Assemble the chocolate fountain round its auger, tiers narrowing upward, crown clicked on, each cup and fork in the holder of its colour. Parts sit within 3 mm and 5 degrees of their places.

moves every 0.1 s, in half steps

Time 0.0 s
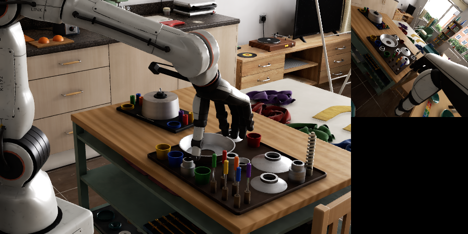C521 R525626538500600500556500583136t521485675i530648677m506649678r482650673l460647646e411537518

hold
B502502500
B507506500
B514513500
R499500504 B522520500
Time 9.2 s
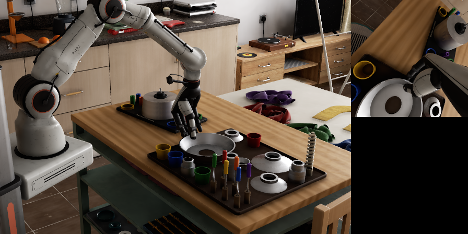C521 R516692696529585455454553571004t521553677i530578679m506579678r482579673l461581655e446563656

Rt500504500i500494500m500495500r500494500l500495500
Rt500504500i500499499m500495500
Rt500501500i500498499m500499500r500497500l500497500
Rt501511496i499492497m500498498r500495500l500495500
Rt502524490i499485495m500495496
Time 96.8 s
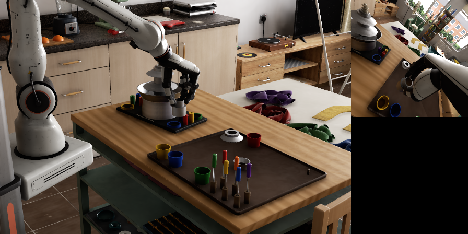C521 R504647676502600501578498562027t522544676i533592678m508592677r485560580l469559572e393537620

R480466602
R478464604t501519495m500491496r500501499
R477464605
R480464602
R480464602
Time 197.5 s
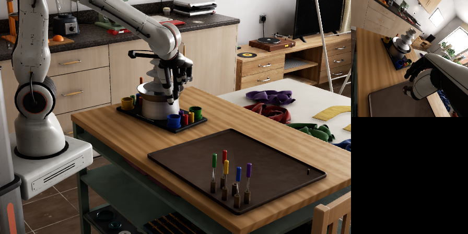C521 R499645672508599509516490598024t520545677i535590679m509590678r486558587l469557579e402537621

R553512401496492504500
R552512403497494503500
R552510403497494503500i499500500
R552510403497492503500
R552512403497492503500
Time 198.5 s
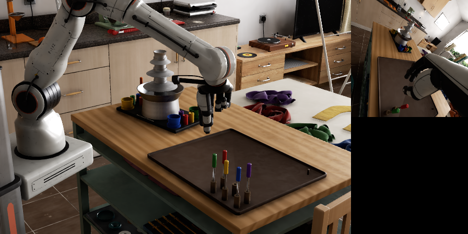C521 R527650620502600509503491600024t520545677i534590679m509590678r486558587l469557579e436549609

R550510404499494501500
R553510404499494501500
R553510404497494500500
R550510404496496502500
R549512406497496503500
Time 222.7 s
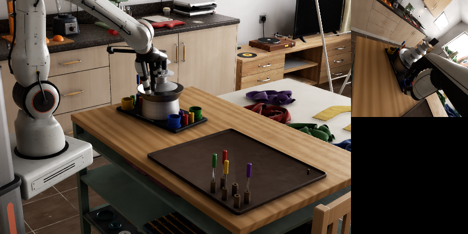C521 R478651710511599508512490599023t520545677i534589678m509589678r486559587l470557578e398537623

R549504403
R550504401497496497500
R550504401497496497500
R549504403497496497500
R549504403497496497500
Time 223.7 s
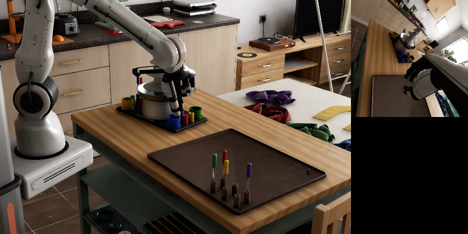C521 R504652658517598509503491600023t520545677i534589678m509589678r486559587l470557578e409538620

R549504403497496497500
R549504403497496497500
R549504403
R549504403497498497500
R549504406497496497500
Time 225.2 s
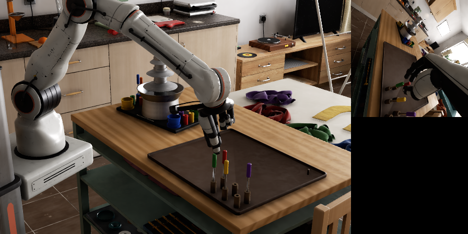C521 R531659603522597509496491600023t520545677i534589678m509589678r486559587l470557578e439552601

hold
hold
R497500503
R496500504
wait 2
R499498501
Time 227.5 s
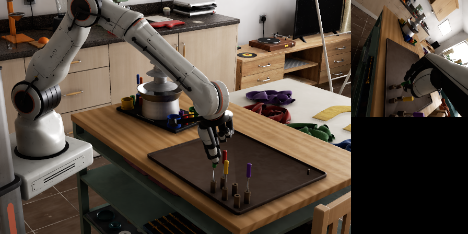C521 R531669604522597509496492600006t522553677i533580678m509580678r486557593l469555585e442554600

Rt500502500i500494500m500495500
Rt500503499i500499499m500499499
Rt500507497i499498498m500498498r500500498l501501498
R499496501t501511496i499498498m500497497r500500496l501501496
R499478501i499496499m500495498r500500496
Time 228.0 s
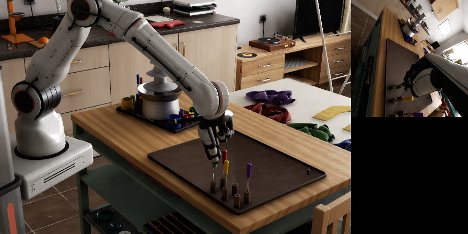C521 R531668604522597509496492600003t522554676i533578678m509579678r486557592l470556583e442554600

R497454503r500500496l501501496
R496426504r500500496l501501496
R493412510500498500500r500500496
R477430542r500501496l500501497
R459458574500496503500i499496498r499501496l500501497
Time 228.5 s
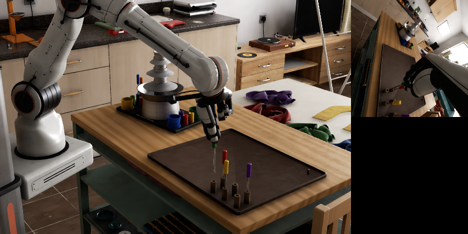C521 R529651607523597509495492600002t522555676i534578678m509579678r486557585l470557577e434548604

R447482593500494503500
R445494595500494503500r499501497l500501497
R445500595501494501500
R444500596501494501500r500502498l500501498
R444498593501494501500
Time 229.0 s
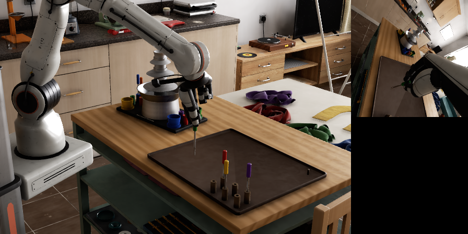C521 R517649630521597509490493599002t522555676i534577678m509579678r486558581l469559573e420541614

R444498593501494501500
R447498593501494501500r499502498
R446498595503492500500
R444498593503492500500
R445496592501494501500
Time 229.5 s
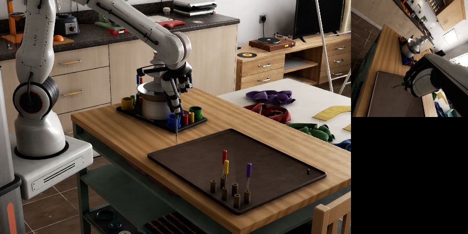C521 R501649659520597510484493598002t522555676i534577678m509579678r485561579l469559572e408538620

R447496593501494501500
R447498593501492501500
R447498593504492501500
R445498595504492501500
R447498593503494500500
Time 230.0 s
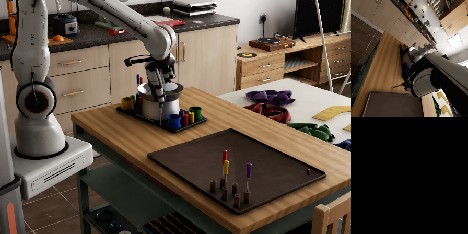C521 R487648685519598511478494597002t522555676i534577678m509579678r485561579l469559572e400537622

R447498593503494500500
R447498593504492501500
R447498593503492503500
R448498594501492501500
R448498594503494500500
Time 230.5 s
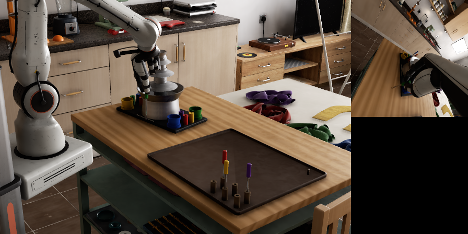C521 R473648710517598511472494596002t522555676i534577678m509579678r485561579l469559572e400537624

R450498596504494501500
R453496596504492501500t500508498i499497499m499495497
R455496596503492500500
R457498597503494500500
R460498600504494501500
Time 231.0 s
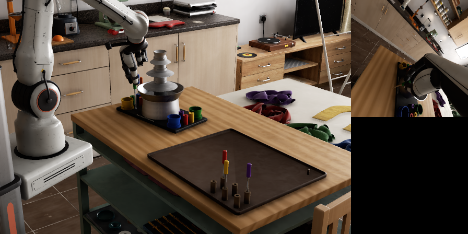C521 R460648737516598511466495594002t522555676i533578678m508578677r485561579l469559572e404538632

R463498600504494501500
R467496601504494501500
R470496604503494500500
R475498604503494500500
R481498604504494501500
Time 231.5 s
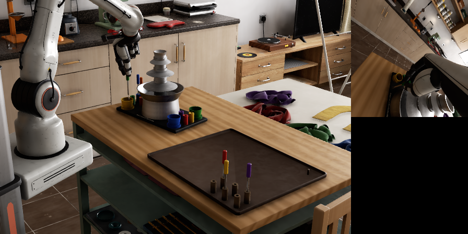C521 R451648765515598512461495592002t522555676i533578678m508578677r485561579l469559572e410543648

R490496606504494501500
R499498605504494501500
R511500604504494501500
R518506600503494500500
R519518576
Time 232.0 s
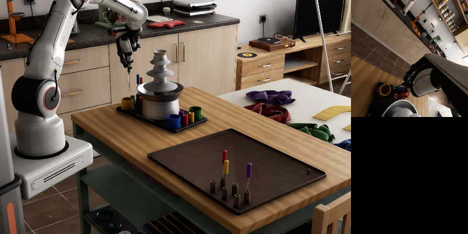C521 R451648793513598513456494590002t522555676i533578678m508578677r485561579l469559572e418556669

R512528545
R507520518506498500500
hold
R504498498503500500500
hold
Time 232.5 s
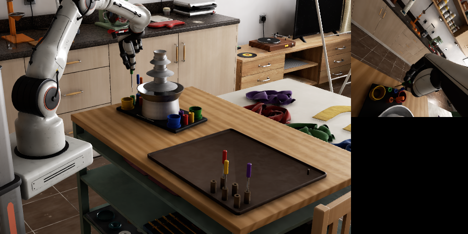C521 R453652800513598514455493589002t522555676i533578678m508578677r485561579l469559572e420561675

hold
Rt499508497m500496498
hold
R501498496
R503498494
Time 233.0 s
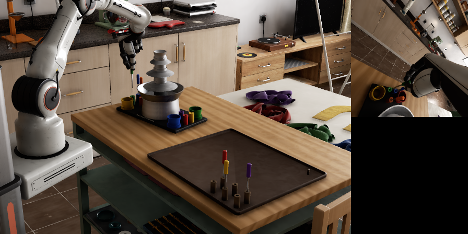C521 R453652800513598514455493589002t521555676i533578678m508579677r485561579l469559572e420561675

hold
hold
hold
R498504493
R497510489
R498512490
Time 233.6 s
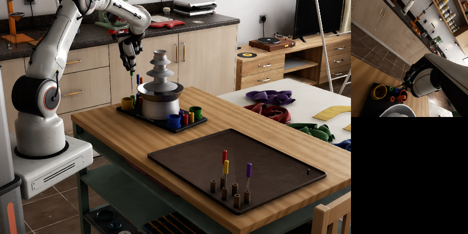C521 R453654799513598514455493589002t521555676i533578678m508579677r485561579l469559572e420561674

R500510497
R501510499
R500510497
hold
hold
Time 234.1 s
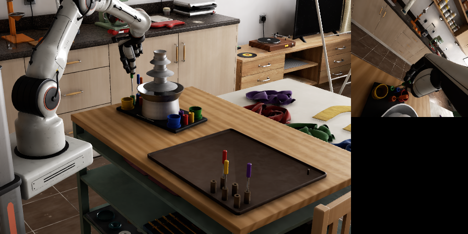C521 R453657799513598514455493589002t521555676i533578678m508579677r485561579l469559572e421561675

hold
R500500497
R500508500t499506499m500497499
R501516501t499504499i500498500
R501520501t499503499i500499500m500498499r500500501l501499501
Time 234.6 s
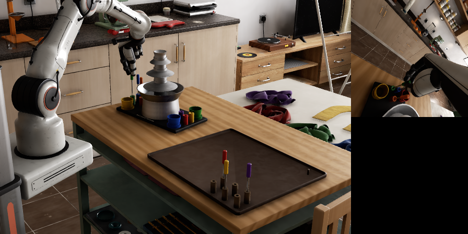C521 R453660799513598514455493589002t521554676i534577678m508579678r485561579l469559572e421562676

R501518499r500499503l501499502
R500516497t499503499m500498499r500499504l501499503
R500518497r500499504l501499503
R500518497t499502500i500500499r500499503l501499503
R500516497r500499503l501499503
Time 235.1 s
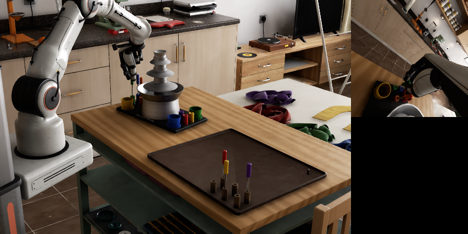C521 R453665799513598514455493589003t521554677i534578677m508579678r486559585l469557577e422564677

Ri500501500
R500500497t500502499i500500501m500499500r500499502
Rl501500501
R500498497i500499500
Rr500500501
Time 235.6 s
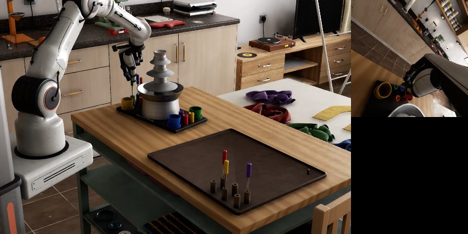C521 R453666799513598514455493589004t521554676i534578678m509579678r486558587l470557579e422564677

Rt500499500i500501500m500501500l500500501
Rt501499500
hold
Ri500501500m500501500
Rt500499500i500501500l501500500
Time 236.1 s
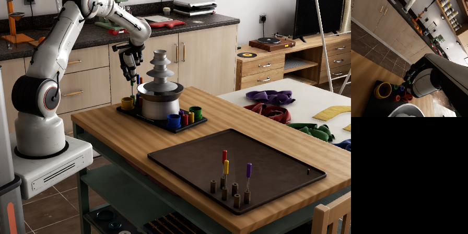C521 R453666799513598514455493589006t521552676i534580678m509581678r486558588l469557580e422564677

hold
Rt499499500
Rt499499500i500501500m500501500
Rt499498500
hold
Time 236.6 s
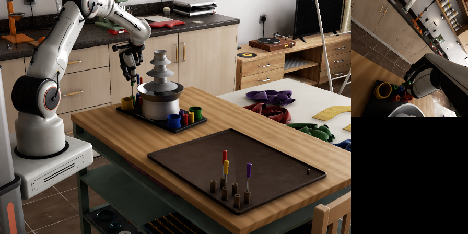C521 R453666799513598514455493589009t521551677i534581678m509582678r486558588l470557580e422564677

Rt500498500i500501500
Rm500501500
Rt500499500i500501500
Rt500498500i500501500
Rm500501500
Rt500498500i500501500
Rt500498500
Rt500497500i500501500m500501500
Rt500498500
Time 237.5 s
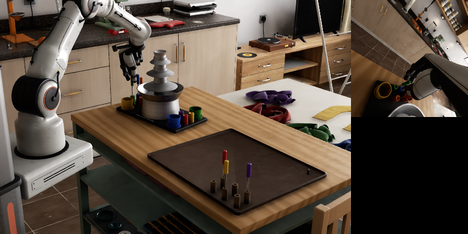C521 R453666799513598514455493589016t520546677i534583678m509584678r486558588l470557580e422564677

Ri500501500
Rm500501500
Ri500501500
hold
Ri500501500m500501500
hold
Ri500501500
R500494497m500501500
R500480497i500501500
R500464497
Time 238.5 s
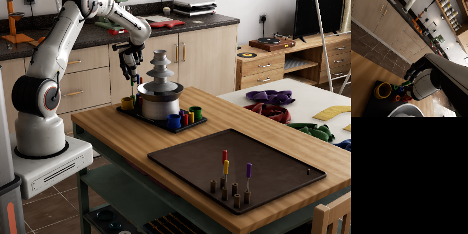C521 R453664799513598514455493589020t520545677i534585678m509586678r486558588l470557580e422564677

R500458497i500501500m500501500
R500464497
R501478499i500501500
Rm500501500
R500498497i500501500
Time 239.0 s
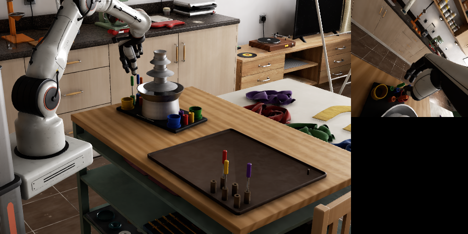C521 R453657799513598514455493589021t520545677i534587678m509587678r486558588l470557580e421562675

hold
Ri500501500m500501500
hold
R498488487500502500500t501501500i500499500m500499500r500500503l500500502
R498468470500506500500i500499500
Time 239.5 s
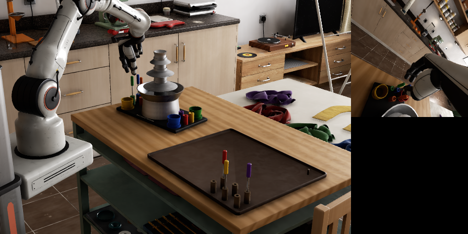C521 R453657799513598514455493589022t520545677i534588678m509588678r486558589l470557580e420561674

R496460441500510500500r500500503l500500502
R494474411499512501500r500500503l500500502
R495492393499516501500
R505500388499518501500r500499502l501500502
R513500388497518503500l501499501
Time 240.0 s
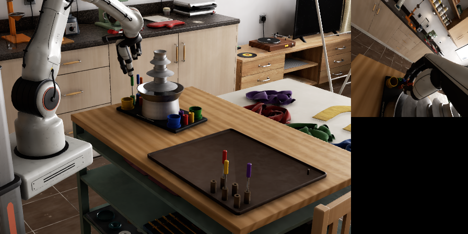C521 R452651776514598513467492594020t521546677i534587678m509587678r486558593l469557583e413547655

R522502388496518504500l501499501
R529502389497518503500
R534500395497520503500
R540500394496520502500
R544502396496520502500
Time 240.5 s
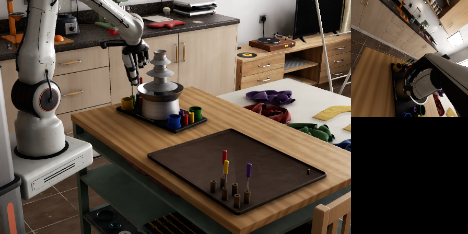C521 R461652744514598511487491599020t521546677i534587678m509587678r486557594l470556584e406539637

R547502396496522504500
R549502400496522504500
R553502401496522502500
R554502403496522502500
R556502401497522503500
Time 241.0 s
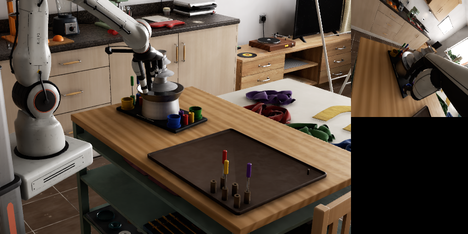C521 R474652717512599508508491599020t521546677i534587678m509587678r486557594l470556584e400537625

R557502403497522503500
R562502404497524503500
R562502404497524503500
R563502405497524500500
R563500405497524500500
